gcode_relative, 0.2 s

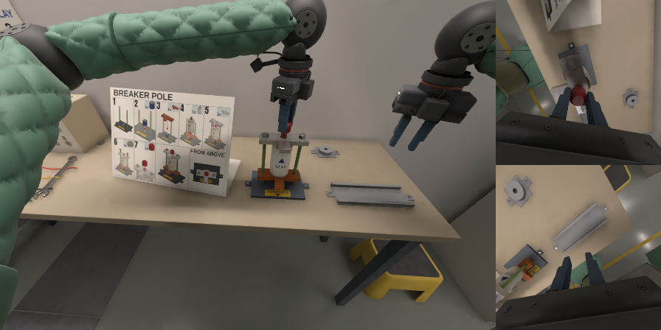R 476 -413 212, 0 0 -100, -57 -82 0, 27. L 564 -149 227, 0 1 -100, 78 -63 -1, 28. Camera 144 -13 453, 76 -7 -64, -9 -100 0

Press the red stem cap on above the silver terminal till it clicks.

T2 G91 G1 X0.2 Y0.2 Z-1.4 A0.0 B0.0 C0.0 S0.0
